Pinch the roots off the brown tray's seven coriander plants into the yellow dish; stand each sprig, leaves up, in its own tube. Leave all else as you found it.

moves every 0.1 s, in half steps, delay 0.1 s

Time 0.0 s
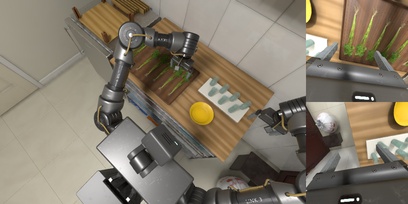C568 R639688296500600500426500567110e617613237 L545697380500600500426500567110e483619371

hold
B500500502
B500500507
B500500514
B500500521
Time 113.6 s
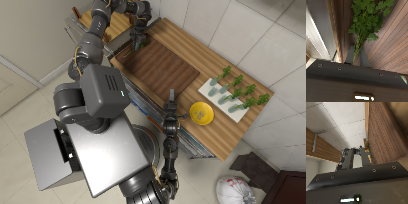C568 R533700350507500600500600500022e525727223 L471727447474593475570500428017e448627433

L500500500500500500509
L500500500500500500509
hold
hold
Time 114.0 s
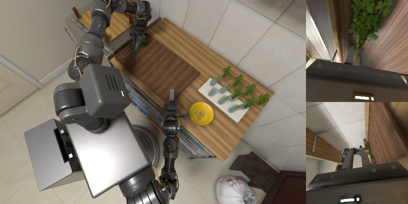C568 R533700350507500600500600500022e525727223 L471727447474593475570500428016e448627433

hold
L500478500503498499500
L501456498504496495500
L507432494507494492500
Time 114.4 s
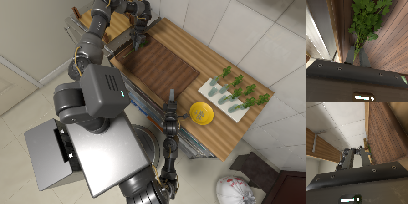C568 R533700350507500600500600500022e525727223 L471726447474593475570500428016e448627433

L514420484507492492500
L536418466509490493500
L556426446506488496500
L575448430503488499500e529466491
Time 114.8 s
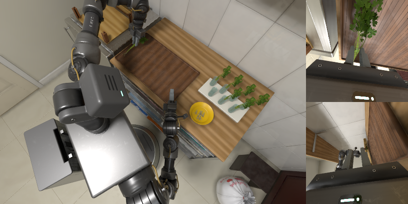C568 R532700350507500600500600500022e525727223 L474711444481596479574500432016e438619432

L585472421497488501500
L593486415495488502500
R500500500 L592492415495486502500
L589492416495486502500
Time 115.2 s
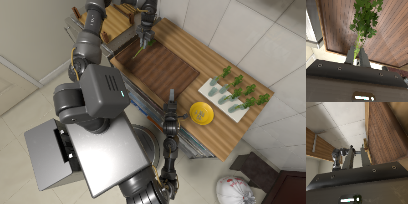C568 R533700350507500600500600500022e525727223 L491704429483596478579500439016e447614431

L589492416496488500500
L592492415496488500500e581498477
L592492415495488502500e581494472
L591492416495488502500
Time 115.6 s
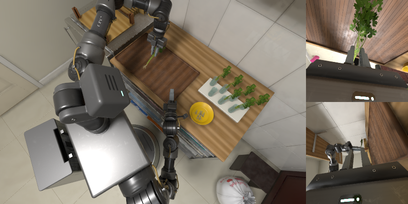C568 R532700350507500600500600500022e525727223 L508702412483595474584500446016e462614427

L588492419497488503500
L581492426497488501500
L573494431496490500500
L563494440496492499500
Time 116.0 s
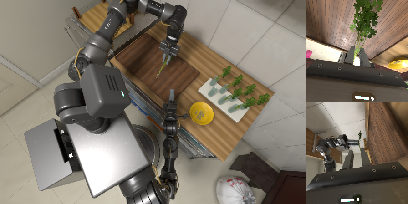C568 R533700350507500600500600500022e525727223 L524701398483594471588501452016e479614421

L554494447498492499500
L546496457497494501500
L537498465497496501500
L529498474498496499500
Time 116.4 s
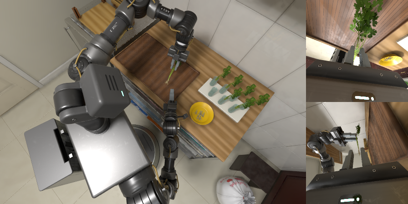C568 R532700350507500600500600500022e525727223 L537700386485593468591500458016e489616415

L520498482
L510498491500498500500
hold
hold
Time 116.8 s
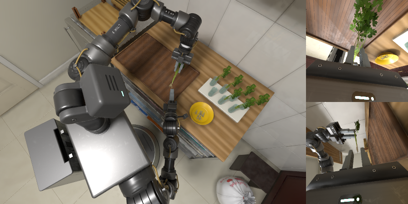C568 R533700350507500600500600500022e525727223 L542699382485593467591500459016e492616413

hold
R500498517500500500497
R501498537
R503498548500500500497
R502500546500500500497
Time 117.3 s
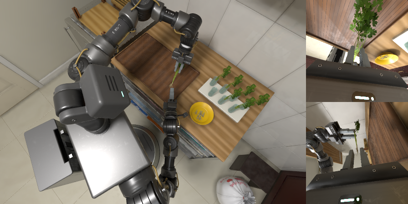C568 R533699353507500600500600500019e525727226 L542699382485593467591500460016e493616412

R502498535500500500497
R501498526
R501500513
hold
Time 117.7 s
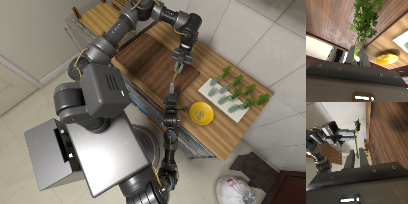C568 R533699360507500600500600500015e525727233 L542699382485593467591500460016e493616412

hold
R500500500500500500497
hold
R500500500500500500497
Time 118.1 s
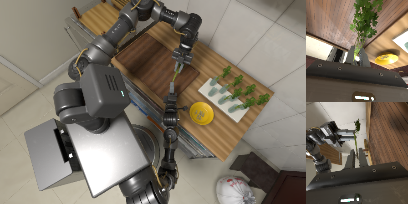C568 R533699362507500600500600500012e525727234 L542699382485593467591500460016e493616412

hold
R500498500500500500497
hold
hold
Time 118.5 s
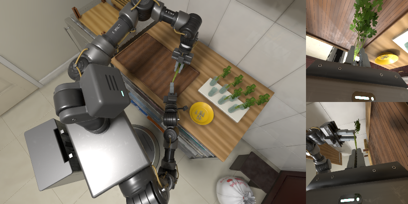C568 R533699362507500600500600500003e525727234 L542699382485593467591500460016e493616412

hold
R498500493500500500497 L501500503
R496500483 L505500508
R495502468496500494500 L514496514505504498500e510476485
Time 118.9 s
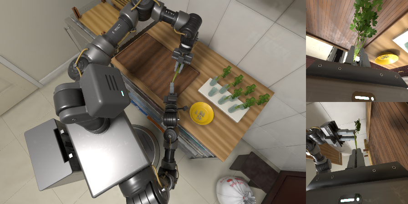C568 R533699361507500600500600500003e525727234 L542699382485593467591500460016e493616412

R502504456492502486507 L526490512513512494500e519460471
R520510452484506475500 L537480497521522489500e527454461
R541512453477508464500 L544474480530528483500e532454454
R554512458470506455500 L549470471534534478500e529450451
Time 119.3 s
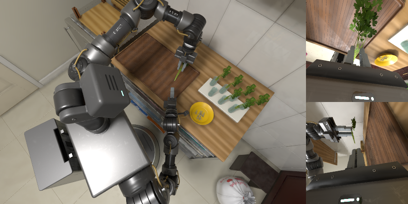C568 R535701353509507599512599492003e526727227 L548697383487597477587500451016e496610408

R558516458466504453500 L552468470535536475500
R561516457462502452500 L554466469535538470500
R561516457462500452500 L555466467533538468500
R561516457462498454500 L555466467530538466500e511474470
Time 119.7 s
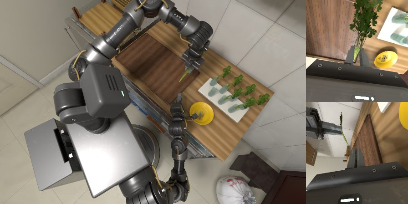C568 R547703344517525595542586470003e538722222 L558691377503600503572500431016e502601398

R559516456461494456500 L555468467528538466500
R561516457458492457500 L556474470525538462500
R564516455458490459500 L556480470523538462500
R564518455456488462500 L556484470519538460500
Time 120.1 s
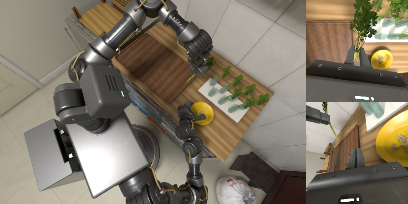C568 R559706336524543587567558453003e557711218 L569685371529594517551500414016e504596392

R562518455458486465500 L555490472517538459500
R561518457459484468500 L557496472514540456500
R553518462463484473500 L557502474512540457500
R547514466465484479500 L555502473508538456500e493544536
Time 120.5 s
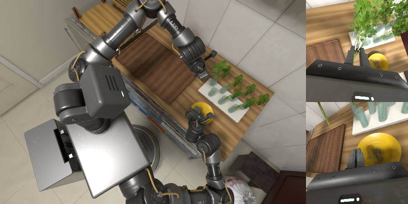C568 R569709328528557577581529449003e577691219 L579683366555582517530500405016e504597393

R541512470468486482500 L552502475505536457500
R533508474475488486500 L548502475502534460500
R525508479481488489500 L544502480501530464500
R520506486486490493500 L538502484499526468500
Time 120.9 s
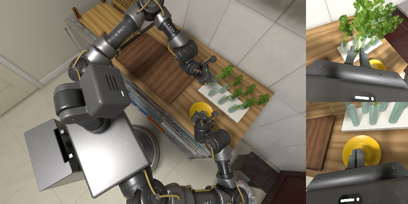C568 R579712321530569566589506454003e585679221 L591683360580560502503500400016e502607401

R514504490489494494500 L533500485498522471500
R507500494 L528500487498520476500
R503500497496498499500 L523500489499516480500
L517500496497512486500
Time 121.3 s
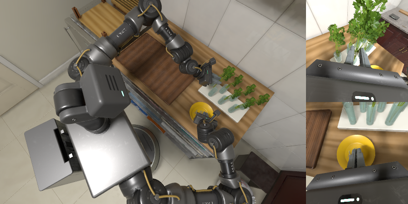C568 R581712319530572563590500457003e587676221 L598683357589544489488500401016e499619408

R500500500500500500500 L510500495497508490500
L505500498
L503500499501502498500
hold
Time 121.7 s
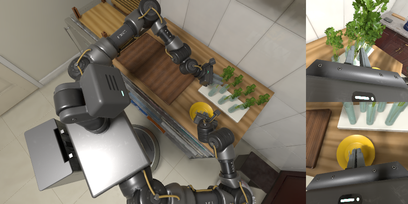C568 R581712319530572563591500458003e587676221 L599683356591539485483500401016e498624409

hold
L498500499
R500508500 L498510499
R498520499 L499526497
R500532500 L499548497e507534498
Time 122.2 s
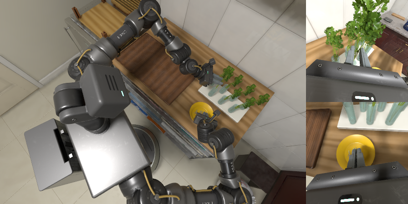C568 R581713319530572563591500458003e587676221 L599685356591539484483500401016e498625409

R500538500 L500560500e511544493
R500540500 L499564502e510544495
R500536500 L499558502e503552497
R503526499 L500544500e497550501
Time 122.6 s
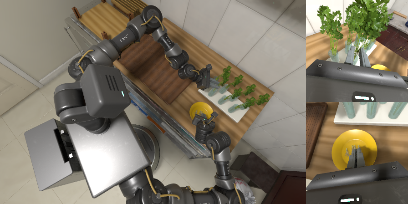C568 R581721319529572563591500457003e583682218 L599696356591539484483500401016e500632408

R499524497 L498536499e492548505
R500516500500500500519 L499522502498500499522
hold
hold
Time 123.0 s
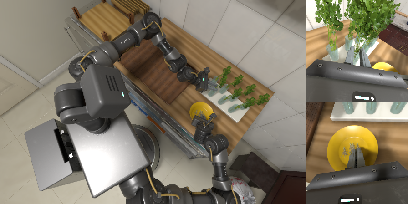C568 R582725319530572563591500457005e581686216 L599703356591539484483500401025e499641409

L499500497
hold
hold
hold
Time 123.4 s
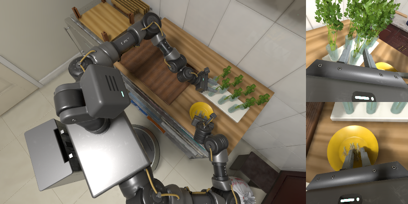C568 R581725319530572563591500458022e581686216 L599703356591539484483500401038e499642409

hold
hold
R495482492 L484490503
R492462482 L467480507
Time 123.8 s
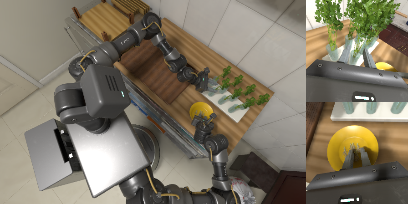C568 R581725319529572563591500458022e581686216 L599703356591539484483500401038e499642409

R486442474 L449468511
R483432470e539424504 L438462513
R486430469e545400504 L429458512
R488436470e544390503 L431458513
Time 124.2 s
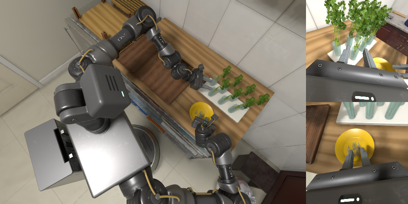C568 R579713314530572563591500458022e586677216 L589696358591539484483500401038e493638414

R489446472e535398504 L436462512
R489452477e526410503 L443466511
R492462482e519428501 L452472510
R494470487e512446502 L459474508
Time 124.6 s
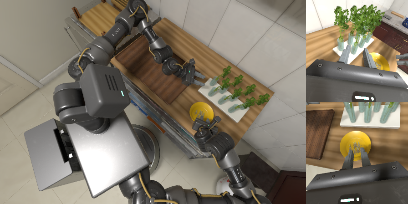C568 R576703309530572563591500458022e593658216 L576689360591539484483500401038e483632421

R496486492 L468480505
L475484504
L487492501
R500500500
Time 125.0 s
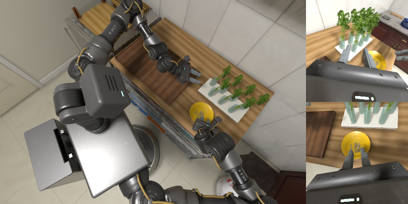C568 R576700308529572563591500458022e594651217 L570685361591539484483500401038e477629424

hold
hold
hold
hold
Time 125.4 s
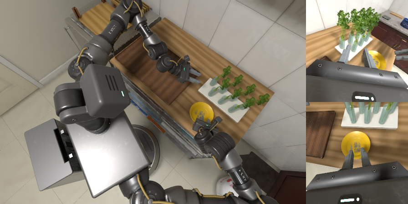C568 R576700308529572563591500458022e594651217 L570685361591539484483500401038e477629424

hold
hold
hold
hold
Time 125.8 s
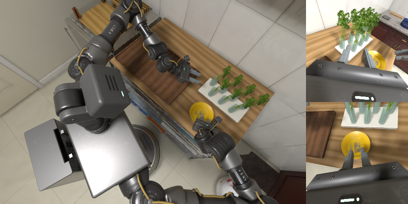C568 R576700308529572563591500458022e594651217 L570685361591539484483500401038e477629424

done
